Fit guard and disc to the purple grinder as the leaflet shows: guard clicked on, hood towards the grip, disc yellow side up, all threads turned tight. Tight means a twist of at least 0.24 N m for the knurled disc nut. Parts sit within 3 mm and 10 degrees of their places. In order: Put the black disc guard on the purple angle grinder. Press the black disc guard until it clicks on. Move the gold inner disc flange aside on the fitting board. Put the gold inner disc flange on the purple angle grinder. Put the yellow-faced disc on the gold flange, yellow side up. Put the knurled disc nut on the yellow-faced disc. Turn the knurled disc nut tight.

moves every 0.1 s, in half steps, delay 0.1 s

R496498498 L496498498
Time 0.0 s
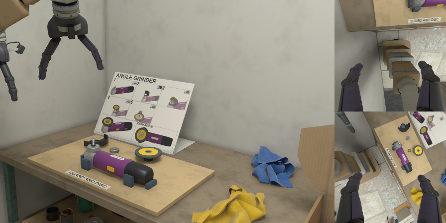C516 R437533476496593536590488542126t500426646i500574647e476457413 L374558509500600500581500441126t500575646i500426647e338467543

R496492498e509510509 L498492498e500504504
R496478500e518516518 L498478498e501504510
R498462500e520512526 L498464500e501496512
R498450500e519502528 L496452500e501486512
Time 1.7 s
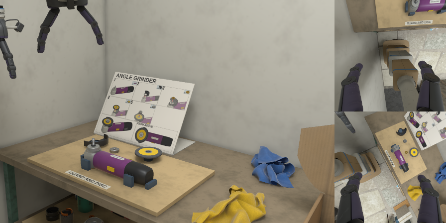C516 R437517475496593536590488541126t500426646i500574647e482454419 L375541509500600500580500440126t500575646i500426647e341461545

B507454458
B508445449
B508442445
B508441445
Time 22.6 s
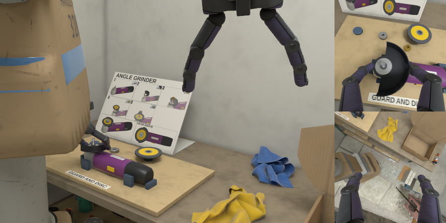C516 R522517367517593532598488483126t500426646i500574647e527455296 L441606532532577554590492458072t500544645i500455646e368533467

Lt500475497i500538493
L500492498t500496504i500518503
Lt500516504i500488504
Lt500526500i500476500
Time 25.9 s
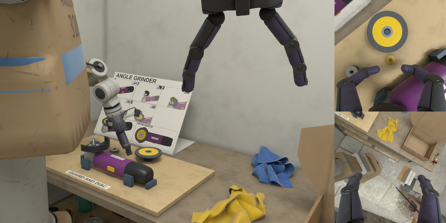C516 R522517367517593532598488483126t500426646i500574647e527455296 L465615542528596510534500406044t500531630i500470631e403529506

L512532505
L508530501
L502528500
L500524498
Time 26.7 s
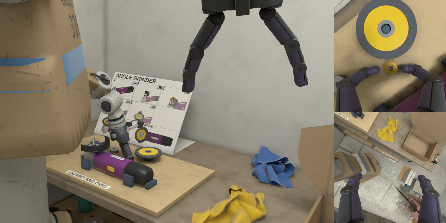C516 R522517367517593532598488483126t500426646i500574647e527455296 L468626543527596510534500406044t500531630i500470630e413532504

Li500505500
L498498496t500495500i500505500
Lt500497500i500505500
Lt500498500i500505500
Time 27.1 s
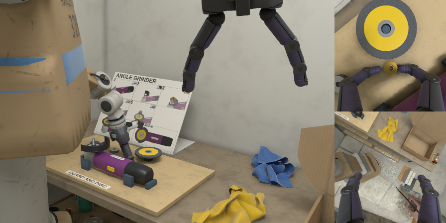C516 R522517367517593532598488483126t500426646i500574647e527455296 L468626543527596510534500406033t500524630i500476630e412532504

Lt500498500i500505500
Lt500497500i500505500
Lt500497500i500505500
Lt500497500i500500501
Lt500499499i500505498
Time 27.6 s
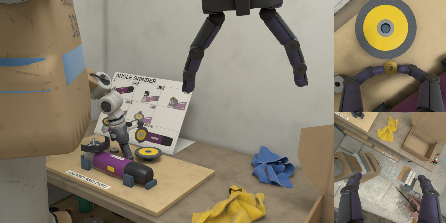C516 R522517367517593532598488483126t500426646i500574647e527455296 L468626543527596510534500406025t500522630i500481631e412532504

L498496498
L498482498t500497498i500506497
L496462496i500505498
L483440493t500496499i500505499
L465422489i500506498
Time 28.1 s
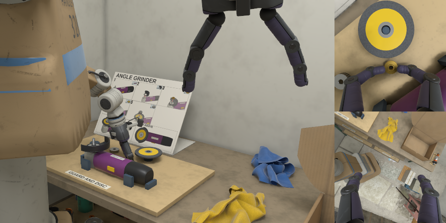C516 R522517368517593532598488483126t500426646i500574647e527455296 L467621543527596510534500406023t500522630i500482630e407530505

L442406483t500495498i500507497
L423400475500502498500t500494497i500509496e403440513
L407414470t500493497i500510496e398438499
L401436467498502500500i500511495e406452480
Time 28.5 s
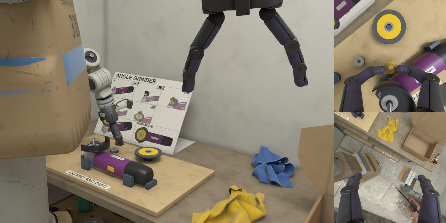C516 R522517367517593532598488483126t500426646i500574647e527455296 L454602539528595511534501406023t500521630i500482631e386519506

L415474471t500492497e431476470
L436500480498502500500t500492496i500512494
L467508491t500491495i500513493
L488502497i500514493
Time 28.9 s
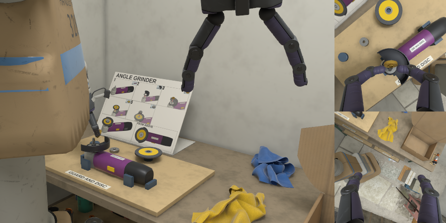C516 R522517367517593532598488483126t500426646i500574647e527455296 L439598534528596510533500406023t500521630i500482631e375516500

Lt500492496i500512494
Lt500491495i500514493
L498498498t500489494i500516491
L498486498i500517491
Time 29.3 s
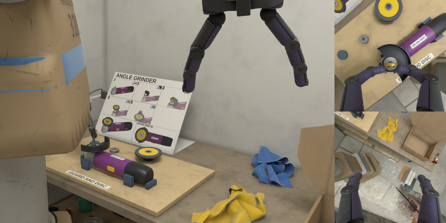C516 R522517367517593532598488483126t500426646i500574647e527455296 L438598534528596510533500406023t500521630i500482631e375516500

L494474499t500488494i500518490
L480474504498500504500t500491495i500514493
L463482509497500510500t500494497i500509496
L443492517495500514500
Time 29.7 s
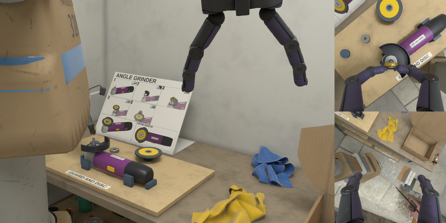C516 R522517367517593532598488483126t500426646i500574647e527455296 L436595535527596509533500406023t500521631i500482631e374514500

L428500521493500517500
L420510525494500521500
L424520523494500523500t500493496i500510495
L436540520494500523500t500492496i500512494
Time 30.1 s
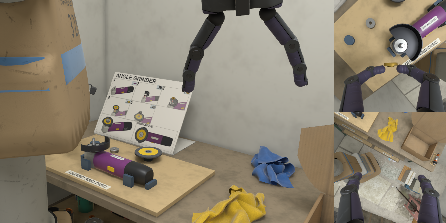C516 R522517367517593532598488483126t500426646i500574647e527455296 L422595539515599505533500406023t500521631i500482631e373509503

L451558514494500523500t500491495i500514493
L465570511494500521500t500490495i500516492
L475570508496500518500t500488494i500517491
L482558504497500514500t500487493i500519489
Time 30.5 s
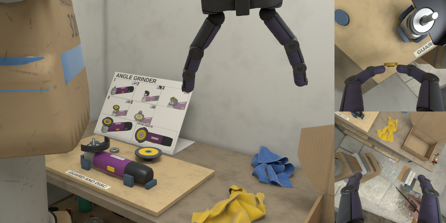C516 R522517367517593532598488483126t500426646i500574647e527455296 L411608543500600499533499406023t500521630i500482631e381511508

L488544501499500510500
L494536499
L498528498
L500516498
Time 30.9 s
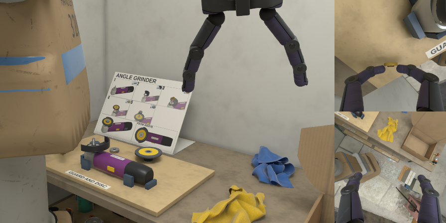C516 R522517367517593532598488483126t500426646i500574647e527455296 L408619544492600497533500406022t500521631i500482631e390517509

Lt500489494i500517491
Lt500492496i500512494
Lt500494496i500510495
hold
hold
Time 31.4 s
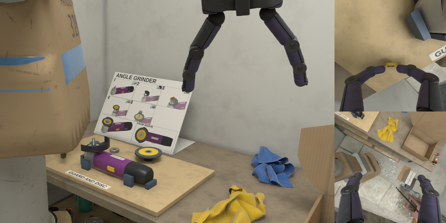C516 R522517367517593532598488483126t500426646i500574647e527455296 L408621544492600497533500406023t500521631i500482631e391519509

L500496496t500494497
hold
L498496496
L498496496
hold
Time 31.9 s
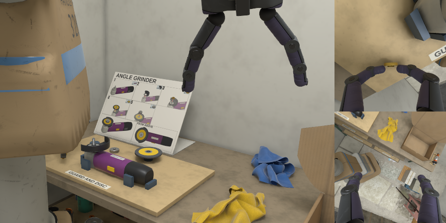C516 R522517367517593532598488483126t500426646i500574647e527455296 L408621544492600497533500406023t500521630i500482631e391519509

hold
L498498498
L498502498
L502504498
L506504497
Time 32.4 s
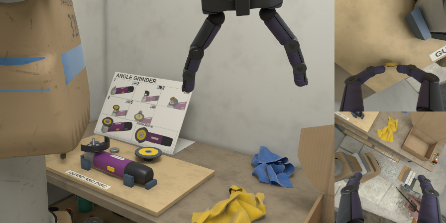C516 R522517367517593532598488483126t500426646i500574647e527455296 L408622544492600497533500406023t500521630i500482631e391519509

L506502499
L506502501
L506504501
L504506500
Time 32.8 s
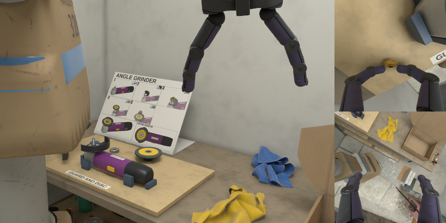C516 R522517367517593532598488483126t500426646i500574647e527455296 L410624544492600497533500406023t500521630i500482631e394521509

L504504500
hold
hold
hold
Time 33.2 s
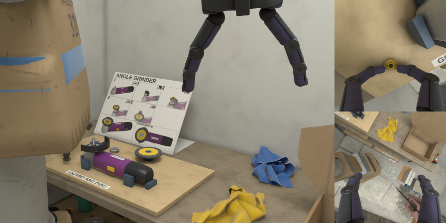C516 R522517367517593532598488483126t500426646i500574647e527455296 L410625544492600497533500406023t500521630i500482631e395521509

Lt500497499i500505498
Lt500499500i500501500
Lt500502500i500498500
Lt500505500i500495500
Lt500511501i500488500
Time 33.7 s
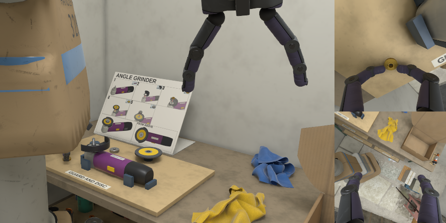C516 R522517367517593532598488483126t500426646i500574647e527455296 L410625544492600497533500406023t500522631i500482631e395521509

Lt500508501
Lt500504500
Li500497499
L498490498t500500498
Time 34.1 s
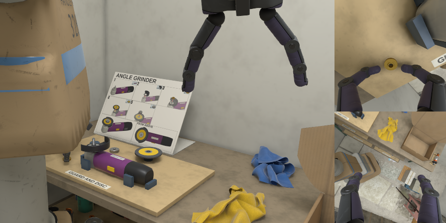C516 R522517367517593532598488483126t500426646i500574647e527455296 L410625544492600497533500406044t500531631i500471631e395521509

L500478498502498496500t500500499
L500476496507494487500
L500482496512490475500
L499488494515486465500
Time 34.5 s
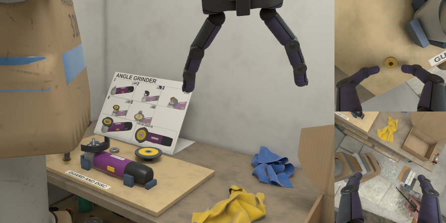C516 R522517368517593532598488483126t500426646i500574647e527455296 L410622544496600499535501406044t500531630i500470630e390519508

L500490496519484460500
L500490498521484460500
L500490498520482458500
L500490498521484460500
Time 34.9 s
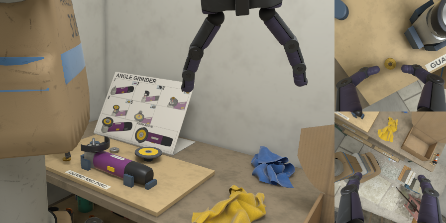C516 R522517367517593532598488483126t500426646i500574647e527455296 L412620544524596514546501411045t500531630i500470630e372519495

L500492498517486466500e467514445
L500494498512490477500
L500496498507496489500
hold
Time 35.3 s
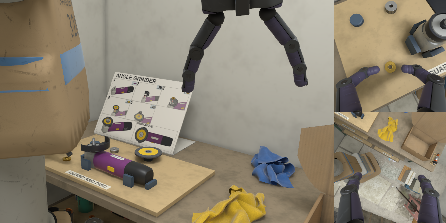C516 R522517367517593532598488483126t500426646i500574647e527455296 L412619545541587526554500416045t500531630i500470630e367521487

L500498498502500498500
hold
hold
L498510496
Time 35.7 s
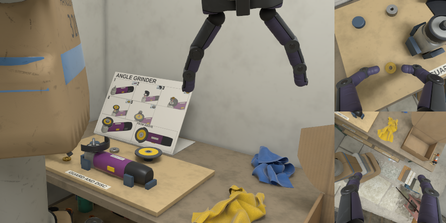C516 R522517368517593532598488483126t500426646i500574647e527455296 L412619545542586527554500416045t500531630i500470630e367522486

L498526496
L500532498
L500526498
L500514498
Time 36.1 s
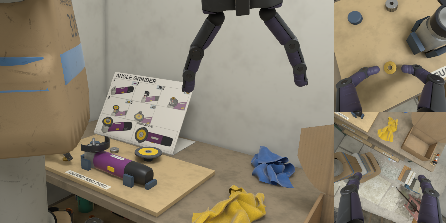C516 R522517367517593532598488483126t500426646i500574647e527455296 L412624545542586527554500416045t500531630i500470630e371525487

hold
hold
hold
Lt500493500i500505500
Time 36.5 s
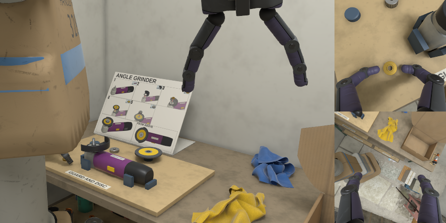C516 R522517367517593532598488483126t500426646i500574647e527455296 L412626545542586527554500416044t500531630i500470630e371526487

hold
hold
Lt500497500i500505500
hold
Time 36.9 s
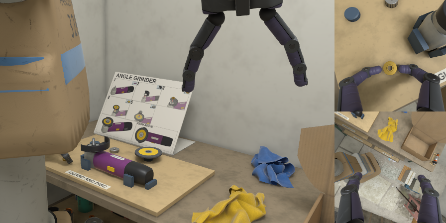C516 R522517367517593532598488483126t500426646i500574647e527455296 L412626545542586527554500416033t500524630i500475630e371526487

Lt500498500i500504500
Lt500498500i500504500
Lt500497500i500504500
Lt500497500i500504500
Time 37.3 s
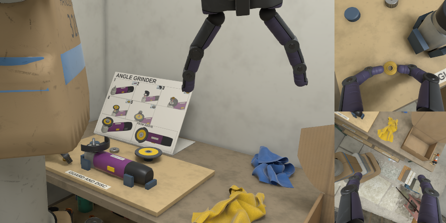C516 R522517367517593532598488483126t500426646i500574647e527455296 L412626545542586527554500416026t500522630i500480630e371526487

Lt500500499i500503499
L498496498t500499499i500505498
L498482498t500497498i500506497
L500468498i500505498
L500460498t500496498i500505498
L500458498t500495498i500506498
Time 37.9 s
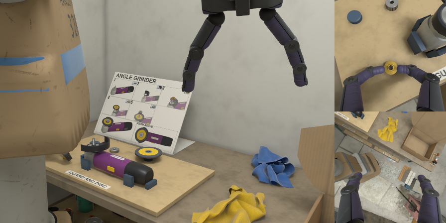C516 R522517367517593532598488483126t500426646i500574647e527455296 L412622545542587527554500416024t500522630i500481630e368523486

L500458498i500507497
L500456498t500494498i500509497
L500458498
L500458496i500509496
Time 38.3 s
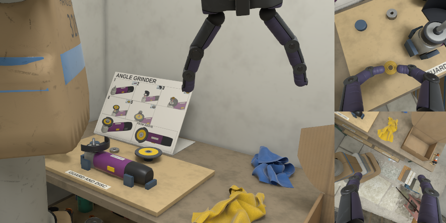C516 R522517367517593532598488483126t500426646i500574647e527455296 L412613545542587527554500416024t500521630i500481631e364518485

L506454495e485488489
L515448491e488498481
L537438483t500494497i500510495e494514474
L562432472t500492496i500512494e505530471
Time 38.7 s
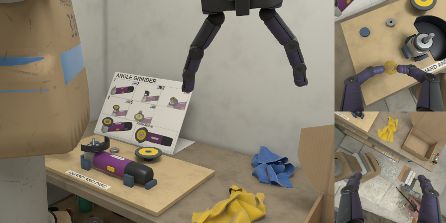C516 R522517367517593532598488483126t500426646i500574647e527455296 L415603544542587528554500416024t500521630i500481631e361518481

L585454462t500491496i500514493e524546480
L599482459t500490495i500515492
L581504465t500491496i500514493
L556510475t500494497i500509496
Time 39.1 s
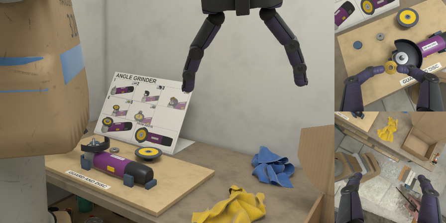C516 R522517367517593532598488483126t500426646i500574647e527455296 L433596536542586528554501416023t500521630i500481631e366526478

L527506486
L509500493
hold
hold
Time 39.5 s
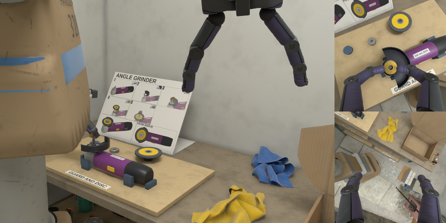C516 R522517367517593532598488483126t500426646i500574647e527455296 L438598534542586528554500416024t500521630i500481631e368528479

L498498498498500500500
L498500498494500505500
L498502500493500511500
L498504500
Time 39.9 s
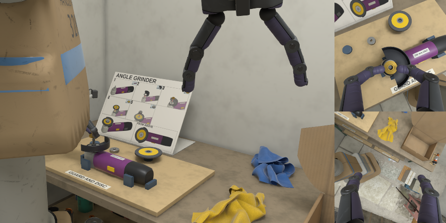C516 R522517367517593532598488483126t500426646i500574647e527455296 L438598534541587526554499416024t500521630i500481631e369528480

L500506498
L498506498
L498506498
L500508496
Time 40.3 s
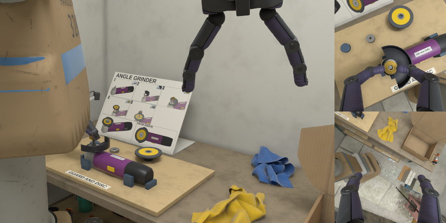C516 R522517367517593532598488483126t500426646i500574647e527455296 L438600534538589524554500416024t500521630i500481631e370528482

L500508496
L498508498
L498508498
L500506498
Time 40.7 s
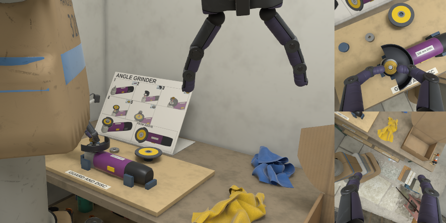C516 R522517367517593532598488483126t500426646i500574647e527455296 L438603534538589524554500416024t500521630i500481631e371529482

L500506498
L498506498
L498506496
L500508496
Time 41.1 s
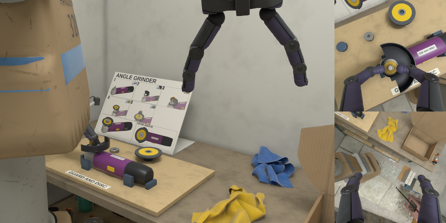C516 R522517367517593532598488483126t500426646i500574647e527455296 L438605534538589524554500416024t500521630i500481631e372530481

L500508498
Li500510495
Lt500493497i500512494
L498496498t500492496i500514493
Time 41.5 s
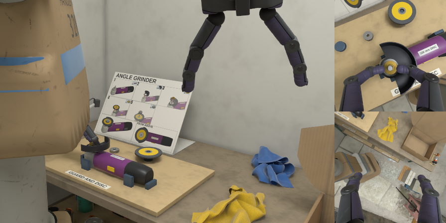C516 R522517367517593532598488483126t500426646i500574647e527455296 L438606534538589524554500416024t500521630i500481631e372530481

hold
hold
hold
hold
hold
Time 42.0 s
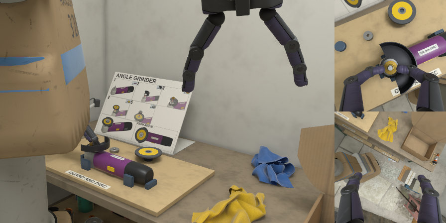C516 R522517367517593532598488483126t500426646i500574647e527455296 L438606534538589524554500416024t500521630i500481631e372530481

L500498498t500495497i500509495
L500500496
L500500496502500500500
Lt500494497i500510495
L498500496t500493497i500512495
Lt500492496i500514493
Lt500490495i500516492
L500496498
